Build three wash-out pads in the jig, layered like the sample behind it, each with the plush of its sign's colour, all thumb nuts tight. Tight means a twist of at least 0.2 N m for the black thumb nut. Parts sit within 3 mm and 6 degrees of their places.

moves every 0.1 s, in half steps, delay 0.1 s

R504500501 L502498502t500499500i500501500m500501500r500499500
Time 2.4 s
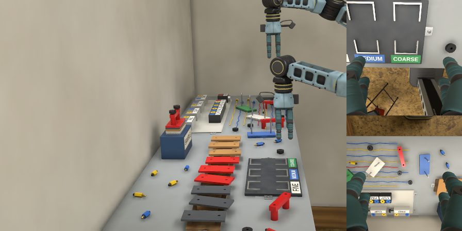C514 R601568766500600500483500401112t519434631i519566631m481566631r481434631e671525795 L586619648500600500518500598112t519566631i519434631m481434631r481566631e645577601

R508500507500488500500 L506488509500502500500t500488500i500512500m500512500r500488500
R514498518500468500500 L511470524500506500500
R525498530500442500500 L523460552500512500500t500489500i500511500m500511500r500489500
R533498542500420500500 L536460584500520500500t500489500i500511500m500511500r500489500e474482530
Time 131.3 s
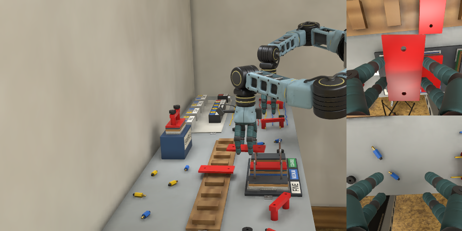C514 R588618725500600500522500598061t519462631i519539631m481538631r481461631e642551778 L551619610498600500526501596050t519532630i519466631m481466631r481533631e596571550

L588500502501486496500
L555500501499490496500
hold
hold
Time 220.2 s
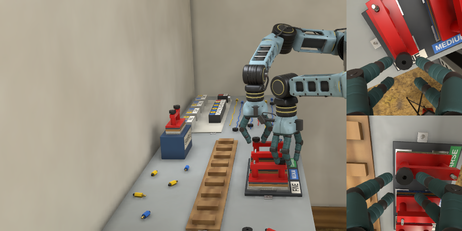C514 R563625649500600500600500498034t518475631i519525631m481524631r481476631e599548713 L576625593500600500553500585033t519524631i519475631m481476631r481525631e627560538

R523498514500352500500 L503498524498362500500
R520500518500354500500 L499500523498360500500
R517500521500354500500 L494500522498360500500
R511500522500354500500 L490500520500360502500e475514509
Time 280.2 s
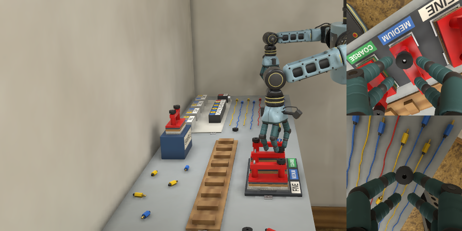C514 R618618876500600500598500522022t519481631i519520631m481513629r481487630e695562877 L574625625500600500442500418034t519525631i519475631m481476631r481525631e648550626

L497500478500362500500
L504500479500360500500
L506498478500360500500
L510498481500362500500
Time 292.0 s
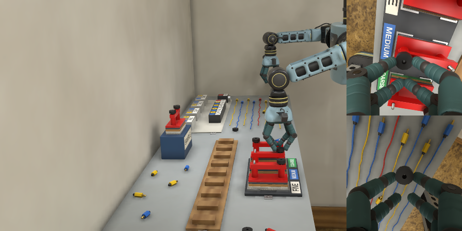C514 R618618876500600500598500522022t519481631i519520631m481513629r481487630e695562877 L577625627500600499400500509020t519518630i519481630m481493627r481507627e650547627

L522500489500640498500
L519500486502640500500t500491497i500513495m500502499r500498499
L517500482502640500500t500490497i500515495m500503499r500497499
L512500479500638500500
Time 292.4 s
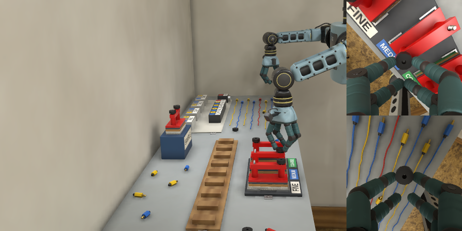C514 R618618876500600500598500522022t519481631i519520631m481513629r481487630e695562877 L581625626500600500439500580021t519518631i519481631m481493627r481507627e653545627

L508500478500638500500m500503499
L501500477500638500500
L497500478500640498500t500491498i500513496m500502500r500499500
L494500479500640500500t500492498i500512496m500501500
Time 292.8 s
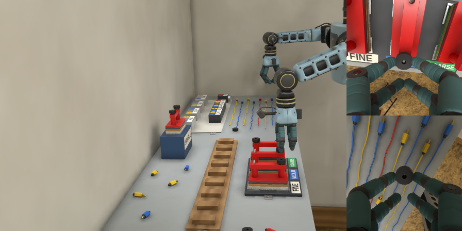C514 R618618876500600500598500522022t519481631i519520631m481513629r481487630e695562877 L582625622500600500518500598020t519518631i519481631m481493627r481507627e654544627

L490500482500640500500m500500501r500500501
L485502485500638500500t500494498i501509497m500498501r500502501
L483502487498632500500t500496499i501507498m500496502r500504502
L488500492498594500500t500497499i501505499m500494502r500506502
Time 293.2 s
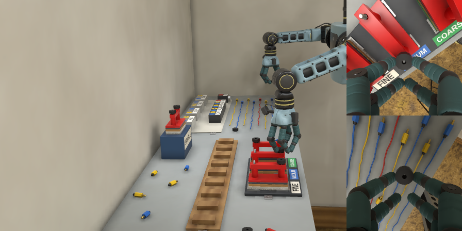C514 R618618876500600500598500522022t519481631i519520631m481513629r481487630e695562877 L580625619500600500585500553021t519518631i519481631m481492628r481508628e652546626

Lt500497499i501503499m500494502r500506502
Lt499497499i501503499m500495501r500505501
L502502500500502500500t499495499i501505499m500499500r500501500
Lt500493498i501510497m500505498r500495498
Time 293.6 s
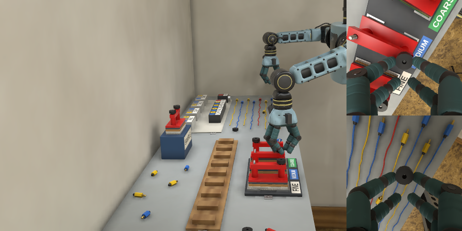C514 R618618876500600500598500522022t519481631i519520631m481513629r481487630e695562877 L578625618500600500597500525022t519519631i519480631m481486630r481514630e651548626

Lt500489497i501515495m500510496r500490496
Lt500492497i501512496m500508497r500492497
L502500500t500498499i500504499m500499500r500501500
L500498500t500502500i500498500m500492502r500508502
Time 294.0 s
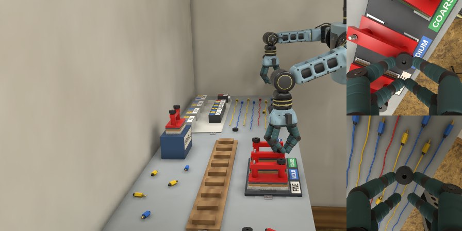C514 R618618876500600500598500522022t519481631i519520631m481513629r481487630e695562877 L578625618500600500597500525021t519518631i519481631m481493627r481507627e651548626

Lt500504500i500496500m500490502r500510502
Lt500505500i500494500m500490502r500510502
Lt500506500i500494500m500490502r500510502
Lt500503500i500497500m500492501r500508501
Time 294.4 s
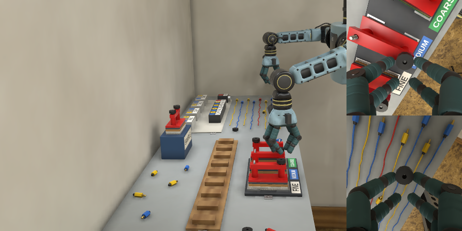C514 R618618876500600500598500522022t519481631i519520631m481513629r481487630e695562877 L578625618500600500597500525029t519523631i519477631m481483629r481517629e651548626

Lm500494501r500506501
Lm500496501
hold
L504498501500492500500
L509498504500454500500
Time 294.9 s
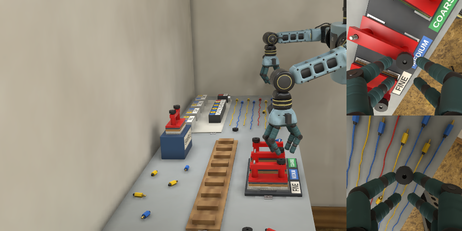C514 R618618876500600500598500522022t519481631i519520631m481513629r481487630e695562877 L578625618500600500597500525034t519525631i519475631m481476631r481523631e651548626

L516498507500410500500e510494500
L519498510500378500500
L517498515500366500500
L514498518500362502500
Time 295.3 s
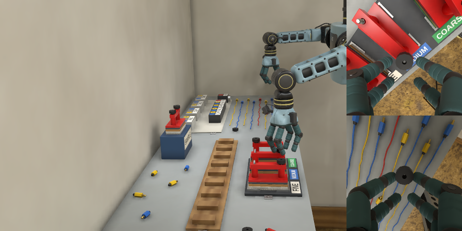C514 R618618876500600500598500522022t519481631i519520631m481513629r481487630e695562877 L580625619500600500578500562034t519525631i519475631m481476631r481524631e653547626

L510498520500362502500
L506498521500362500500r500501500
L503498522500362500500
L498500521500362500500
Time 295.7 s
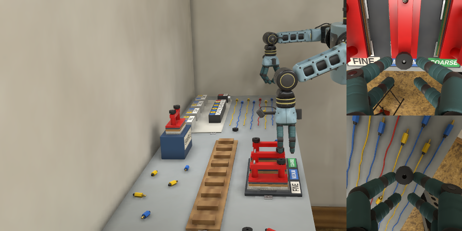C514 R618618876500600500598500522022t519481631i519520631m481513629r481487630e695562877 L582625623500600500508500600034t519525631i519475631m481476631r481524631e654544627

L492500520500362502500
L488500519500362502500
L487500515500362502500e489516498
L484498510500362500500
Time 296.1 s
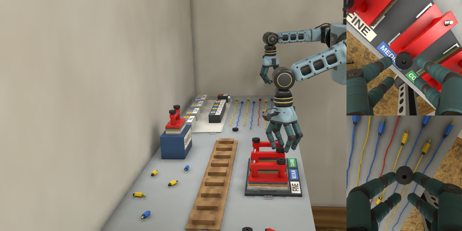C514 R618618876500600500598500522022t519481631i519520631m481513629r481487630e695562877 L580625626500600500432500573034t519525631i519475631m481476631r481525631e652544627

L481498506500362500500
L480498502500362500500
L479500498500362502500
L482500493500362502500
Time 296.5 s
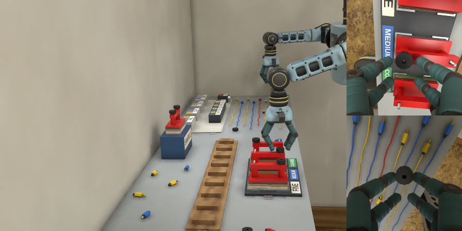C514 R618618876500600500598500522022t519481631i519520631m481513629r481487630e695562877 L577625627500600500400500499034t519525631i519475631m481476631r481525631e650547626

L483500489500362502500
L487498486500362500500
L488498484500362500500
L494500481500362500500
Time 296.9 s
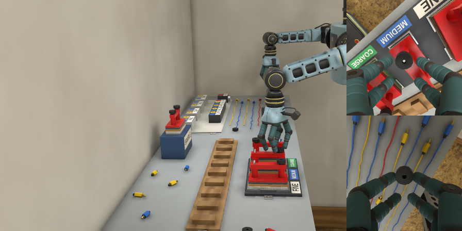C514 R618618876500600500598500522022t519481631i519520631m481513629r481487630e695562877 L574625626500600500433500426034t519525631i519475631m481476631r481525631e648550626

L497500478500362500500
L501498477500362500500
L506498478500362500500
L510498480498362500500
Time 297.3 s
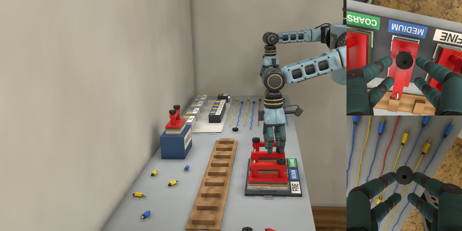C514 R618618876500600500598500522022t519481631i519520631m481513629r481487630e695562877 L572625622500600500509500400034t519525631i519475631m481476631r481525631e647552627

L513500483498370502500
L512500489500408502500
L509498494500452500500
L504498499
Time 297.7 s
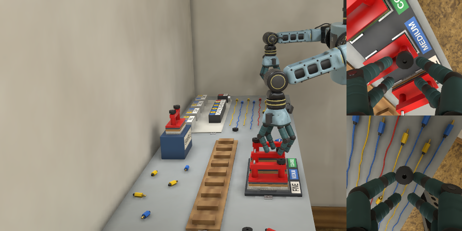C514 R618618876500600500598500522022t519481631i519520631m481513629r481487630e695562877 L574625619500600499575500434034t519525631i519475631m481476631r481525631e647549627

hold
hold
Lt500494500i500505500m500506500r500495500
L502500502500500502500t500488500i500512500m500511500r500489500
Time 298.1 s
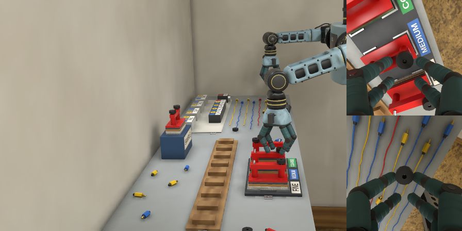C514 R618618876500600500598500522022t519481631i519520631m481513629r481487630e695562877 L574625619500600500579499439034t519525631i519475631m481476631r481525631e647549627

hold
Lt500495498i500509498m500509497r500491498
Lt500485493i500523489m500521489r500480490
L500502500t500475486i500537477m500532478r500469479
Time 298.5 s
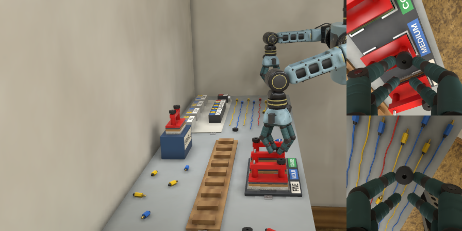C514 R618618876500600500598500522022t519481631i519520631m481513629r481487630e695562877 L574625619500600500579500439022t519519632i519480632m481486631r481515631e648549627

Lt500473485i500538475m500530478r500470479
L500500502500508500500t500471485i500539475m500526482r500474482
L495500507500550500500
L491500514500596500500
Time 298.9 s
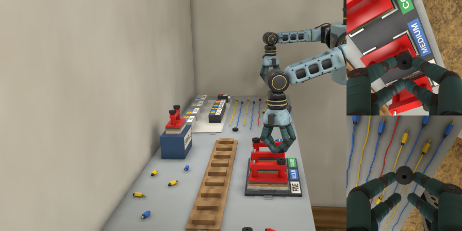C514 R618618876500600500598500522022t519481631i519520631m481513629r481487630e695562877 L574625619500600500579500438019t519518630i519483630m481496625r481506626e648549627

L490500520500632500500
L493500524500644500500
L499500525500648500500
L503500526500648500500
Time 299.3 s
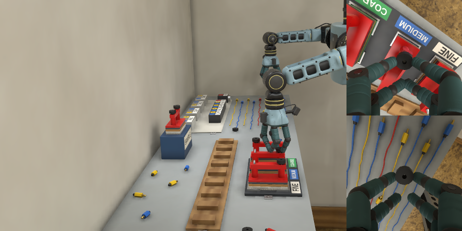C514 R618618876500600500598500522022t519481631i519520631m481513629r481487630e695562877 L573626622500600500525500403019t519518630i519483630m481496626r481506626e647551627

L509500523500650500500e506498499
L513500522500648500500e508496498
L518498519500648502500e516486499
L521500514500648502500
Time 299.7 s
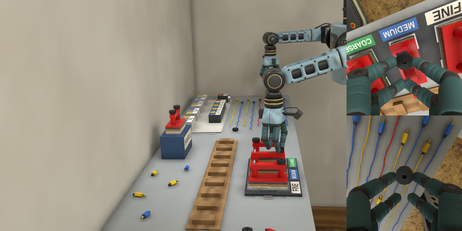C514 R618618876500600500598500522022t519481631i519520631m481513629r481487630e695562877 L573626626500600500440500420019t519517630i519483630m481496626r481506626e647551626

L522500510500648500500
L524500505498648500500
L524500499500648500500
L523498495500648500500i500540474
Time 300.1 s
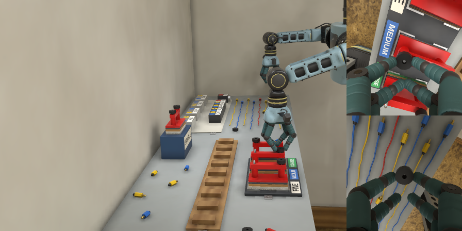C514 R618618876500600500598500522022t519481631i519520631m481513629r481487630e695562877 L577626628500600500400500496019t519517630i519483630m481496626r481506626e650548626

L522498489500648500500
L519498486500650500500
L514500481500650500500
L510498480500646500500
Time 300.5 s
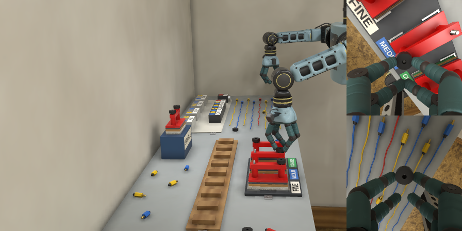C514 R618618876500600500598500522022t519481631i519520631m481513629r481487630e695562877 L581626626500600500433500575019t519517630i519482631m481496626r481506626e652544627

L506498480500622500500
L503498485500594500500
L502498491500556500500
hold
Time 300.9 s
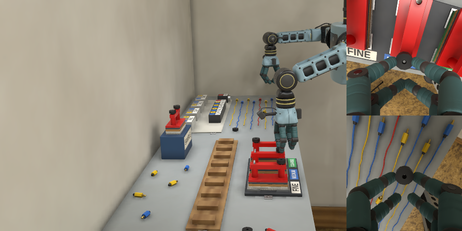C514 R618618876500600500598500522022t519481631i519520631m481513629r481487630e695562877 L582626623500600500503500600019t519517630i519482631m481496626r481506626e653544627

hold
hold
hold
L499498494500546500500
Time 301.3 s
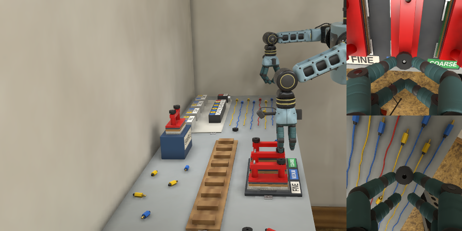C514 R618618876500600500598500522022t519481631i519520631m481513629r481487630e695562877 L582626622500600500514500599019t519517630i519482631m481496626r481506626e653544627

L495498487500590500500
L492500483500624500500
L488500484500630500500
L487500488500614500500
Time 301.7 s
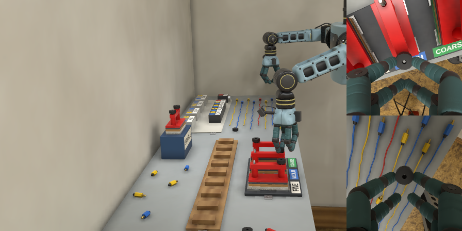C514 R618618876500600500598500522022t519481631i519520631m481513629r481487630e695562877 L581626620500600500560500580019t519517630i519482631m481496626r481506626e653545627

L488498492500590500500
L493498497500556500500
Lt499473487i500540473
hold
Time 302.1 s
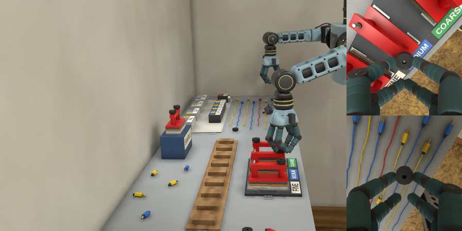C514 R618618876500600500598500522022t519481631i519520631m481513629r481487630e695562877 L579626618500600500591500542019t519518630i519482631m481496626r481506626e652547626

hold
hold
Lt500485494i500523489m500514492r500486492
Lt501500500i500499500m500499500r500499500
Lt500502500i500498500m500498500r500502500
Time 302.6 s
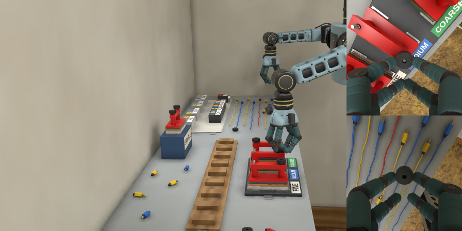C514 R618618876500600500598500522022t519481631i519520631m481513629r481487630e695562877 L579626618500600500591500541020t519518630i519482631m481496626r481506626e652547626

Lt500504500i500496500m500496500r500504500
Lt500506500i500495500m500490502r500510502
Lt500506500i500495500m500486503r500512503
Lt500502501i500497500m500486504r500512504
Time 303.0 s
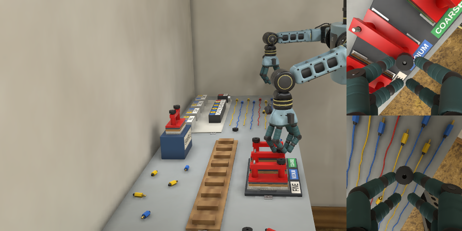C514 R618618876500600500598500522022t519481631i519520631m481513629r481487630e695562877 L579626619500600500592500540030t519524631i519477631m481490627r481512627e651547626

Lm500490503r500509503
Lm500493502r500506502
L502498500r500504501
hold
hold
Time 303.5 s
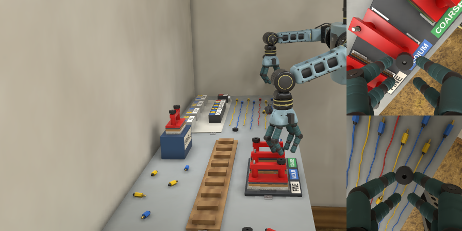C514 R618618876500600500598500522022t519481631i519520631m481513629r481487630e695562877 L579625619500600500592500540033t519525631i519475631m481476631r481524631e652547626

L502496500
hold
L505496503500476500500e506504499
L512498508500434500500
L515500511500394502500
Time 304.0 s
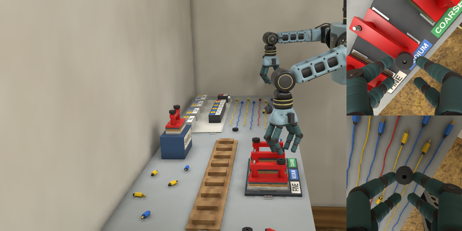C514 R618618876500600500598500522022t519481631i519520631m481513629r481487630e695562877 L579625619500600500590500543033t519525631i519475631m481476631r481524631e652547626

L517500515502374502500
L514498518502368500500
L510498520502366500500
L505498522500366500500
